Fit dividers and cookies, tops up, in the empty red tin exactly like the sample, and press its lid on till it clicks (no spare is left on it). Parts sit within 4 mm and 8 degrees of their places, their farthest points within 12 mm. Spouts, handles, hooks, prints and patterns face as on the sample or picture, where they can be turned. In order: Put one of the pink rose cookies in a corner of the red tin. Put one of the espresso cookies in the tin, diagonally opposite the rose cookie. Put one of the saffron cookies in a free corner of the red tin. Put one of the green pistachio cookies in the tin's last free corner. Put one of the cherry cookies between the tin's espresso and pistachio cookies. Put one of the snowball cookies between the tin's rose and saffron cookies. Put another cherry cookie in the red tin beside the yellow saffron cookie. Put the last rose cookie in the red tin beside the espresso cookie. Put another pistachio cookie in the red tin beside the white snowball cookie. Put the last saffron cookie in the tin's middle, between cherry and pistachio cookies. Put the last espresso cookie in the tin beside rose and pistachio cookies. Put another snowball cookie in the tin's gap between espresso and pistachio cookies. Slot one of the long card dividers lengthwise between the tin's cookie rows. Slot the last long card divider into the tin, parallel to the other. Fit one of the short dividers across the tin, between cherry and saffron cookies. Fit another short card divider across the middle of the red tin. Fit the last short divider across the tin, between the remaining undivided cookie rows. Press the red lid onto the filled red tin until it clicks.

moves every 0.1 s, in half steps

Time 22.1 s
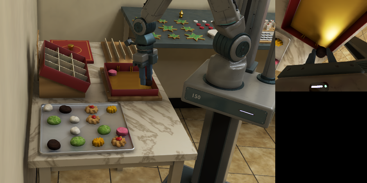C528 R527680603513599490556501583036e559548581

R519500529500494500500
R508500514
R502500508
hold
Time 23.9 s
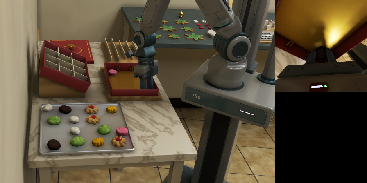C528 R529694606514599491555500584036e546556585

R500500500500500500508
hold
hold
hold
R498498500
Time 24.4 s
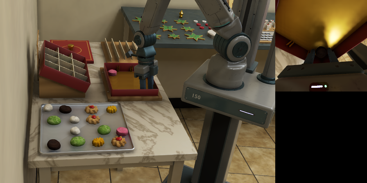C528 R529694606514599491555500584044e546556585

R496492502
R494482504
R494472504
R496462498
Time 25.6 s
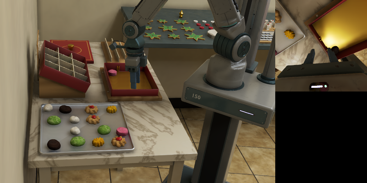C528 R514679591511599498522499598044e558551574

R471502469500464506500
R473502471500464506500
R473502469500464506500
R471502467498464504500
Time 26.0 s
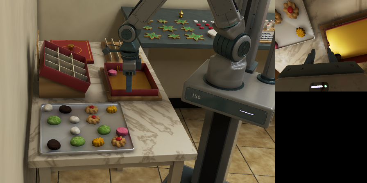C528 R508680584507600501495499600041e557552572

R469502465498464504500
R469502463498466506500
R465504457498466506500
R460504453498466506500
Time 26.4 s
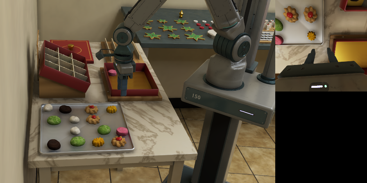C528 R501680576503600501469500595041e555554570

R452504446498468506500
R450504440498472504500
R460504451498482502500
R475502469498490502500
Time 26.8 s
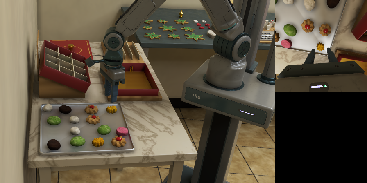C528 R492681564500600500451500587041e551558566

R488500486
R496500494
R498500498500500500500
hold
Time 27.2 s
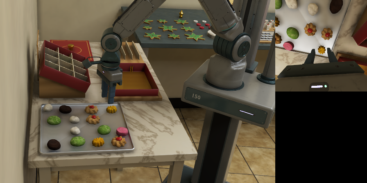C528 R490681562499600500449500586041e551559566

hold
hold
R510512506504500494500
R518526511508500488500
R518540513509500484500
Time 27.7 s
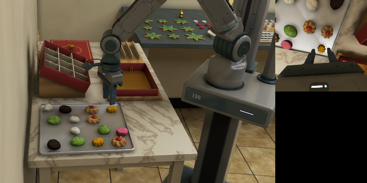C528 R492684564504600503449500586041e549561564

R514544512511500480497
R508542506510500486500
R504536502504500494497
R502522500
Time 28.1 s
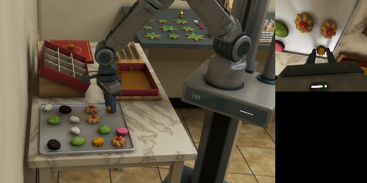C528 R494693565514599508449500586035e543568560

R500508502500500500497
hold
R500500500500500500497
hold
hold
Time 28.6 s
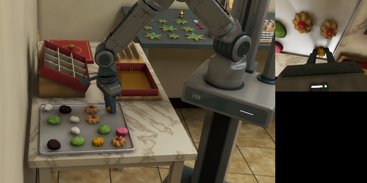C528 R494694565514599508449500586031e543569560

R500484500
R502464502
R507444518500498500500
R513436540500496500500
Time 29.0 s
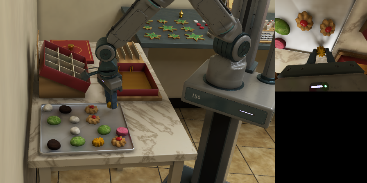C528 R494687567514599508449500586031e546564562

R522450569500492500500e529458535
R529472591500490500500
R531488603500486500500
R532496605500484498500
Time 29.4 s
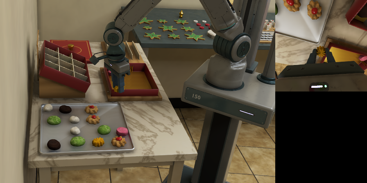C528 R500680584513599509442500582031e551556571

R534500605500480498500
R531500603502478500500
R531500603502476500500
R531500603500476500500
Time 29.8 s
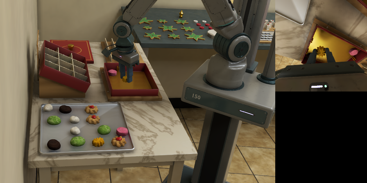C528 R507680607512599512430500571031e551552583

R531500603500478500500
R533500603500480500500
R531500603500484500500
R531500603500488500500
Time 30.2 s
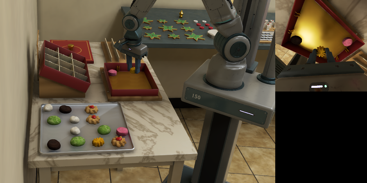C528 R514680629510599513420500560031e552550596

R529500597500490500500
R527500585502492500500
R520500561
R513500538500498500500
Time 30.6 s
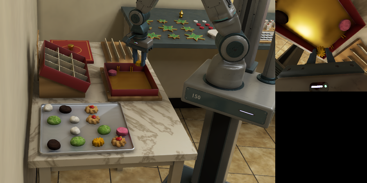C528 R520680647509599514417500556031e552550606

R507498520
hold
R500500502
hold
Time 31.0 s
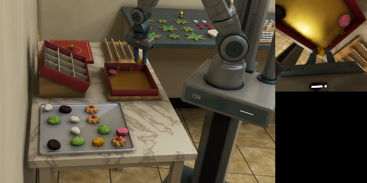C528 R520680650509599514416500555031e553550608

hold
hold
hold
R498516504502500500500
R498532508
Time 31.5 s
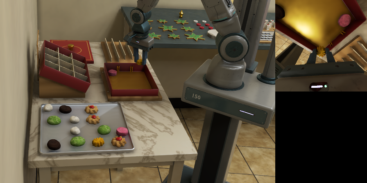C528 R520681651509599514417500555031e551551608

R498546506502500500500
R500550502
R500544498
R500534500
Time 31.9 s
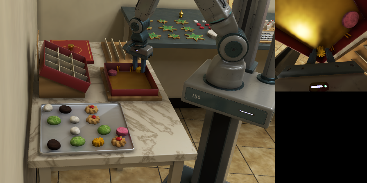C528 R520691651509598515417499555031e544556610

R500520500
R500510500
hold
hold
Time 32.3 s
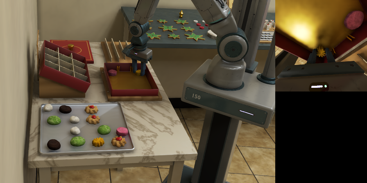C528 R520694651509598515417499555031e542558611

hold
R500500500500500500508
hold
hold
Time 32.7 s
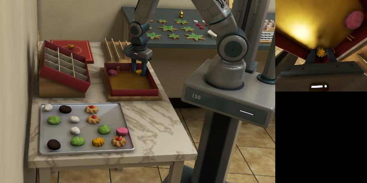C528 R520694651509598515417499555039e542558611

hold
R500494498
R496486494
R496476492e511488480
R498466496
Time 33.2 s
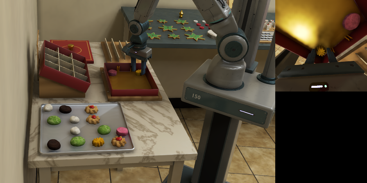C528 R519691650509599515417499555039e543557609

R498454488
R493440472
R486444444498498500500
R479468415
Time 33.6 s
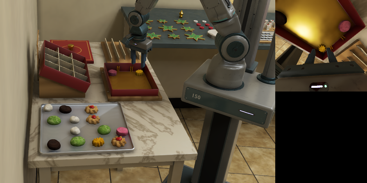C528 R518680644508599514416499555039e552550603

R475490399498496502500
R472500393498496502500
R474502393496496502510
R472502393496494502500
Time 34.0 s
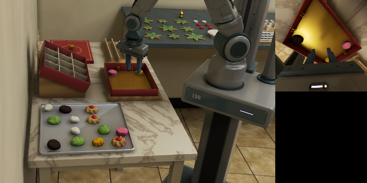C528 R512679621507599513415499552049e554549592

R472502393496494502500
R472504393494494502500
R472504393494492502500
R472502393494492504500
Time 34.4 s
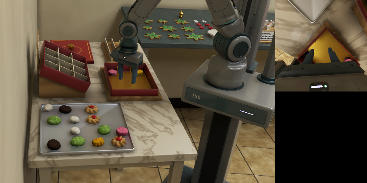C528 R506680598505599510412499548049e555550583

R472504393494492504500
R472504391492492502500
R470502393492492502500
R472502393494492504500e496518454
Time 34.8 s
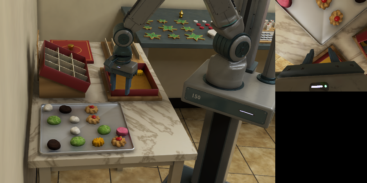C528 R500680575502600506410499543049e554553575

R474502391496492502500
R472504391496494502500
R470504393496496502500
R472502395496496502500
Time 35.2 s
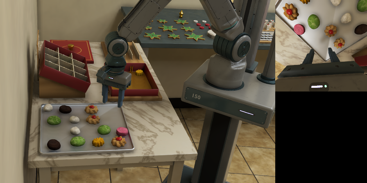C528 R494681552500600503408499539049e552558565

R474502395496496502500
R475502401
R479502421498498500500
R486502444
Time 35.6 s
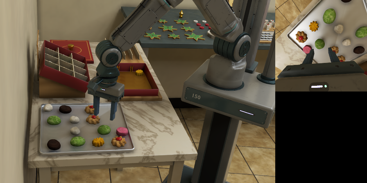C528 R489681531500600501407499537049e551565556

R493500470
R496500486
hold
hold
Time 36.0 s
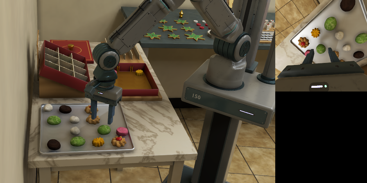C528 R488681527500600501407499537049e550567554

hold
hold
R504506508496500502500
R509514516492500504500
R511522522486500504500
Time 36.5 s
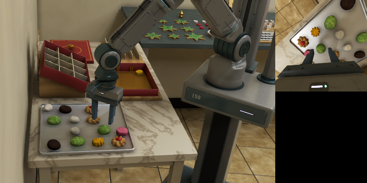C528 R488683528498600498407499537049e550565556

R511528522480500507500
R507536516480500507500
R504540510486500506500
R502536504492500504500
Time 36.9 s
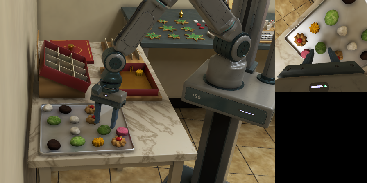C528 R490690532493599486407499537049e545564563

R502526500496500502497
R500514500500500500496
R500508500500500500497
hold
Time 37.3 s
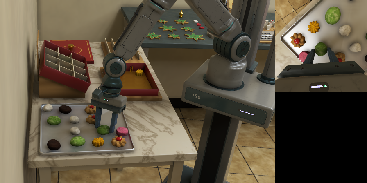C528 R490694532492598484407499537044e543566564

R502502500500500498497
hold
hold
R500502500500500500500
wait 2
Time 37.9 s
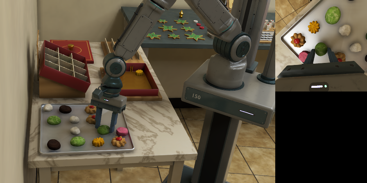C528 R490694532493598484407499537043e543566564

R500484500
R502464504
R505442522500502500500
R506432548500504500500e539454531
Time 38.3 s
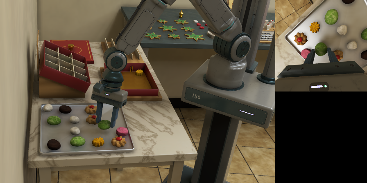C528 R491687533493598484407499537043e547562566

R511448578500506500500
R513474600500508500500
R514492612500510498500
R514498614500512498500
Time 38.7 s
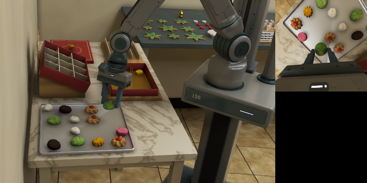C528 R493680553492598484409499543043e552554577

R516500612500514500500
R516500610500514500500
R516500610502512500500
R516500610502510500500
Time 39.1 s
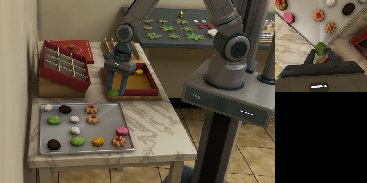C528 R496680577490598485414499551043e553550590

R516500606500508500500
R513498596500506500500
R508500570
R505500542500502500500
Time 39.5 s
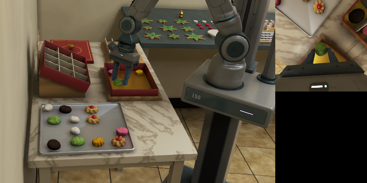C528 R499680597489598486416499555043e554549601

R503500520
R500500510
R500500502502500500500
hold
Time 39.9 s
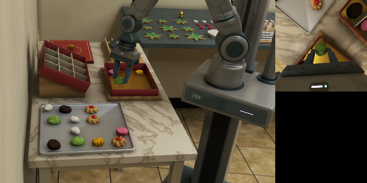C528 R500680600489598486417499555043e554548602

hold
hold
hold
R500516502
R500532502500500498500
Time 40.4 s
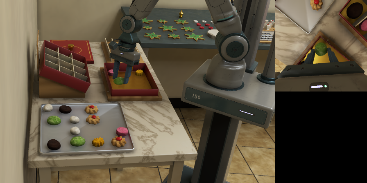C528 R500681600489598486417499555043e553549602

R500546502
R498550500
R500546500
R500534498
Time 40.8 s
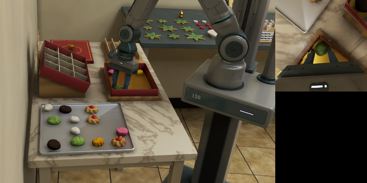C528 R500691600491599486417500555043e545555605

R500520498
R500510498
hold
hold
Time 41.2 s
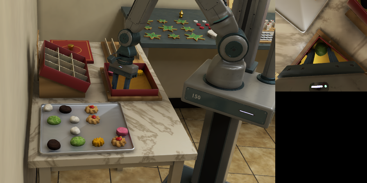C528 R499694600490599486417500555043e543557606

R500500500500500500504
hold
R502498502
R504490504
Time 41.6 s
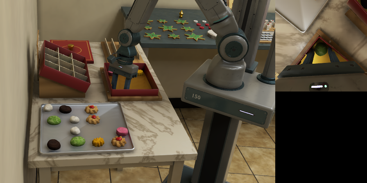C528 R500694600490599486417500555047e543556606

R504482506
R504472506
R500462500
R492448486
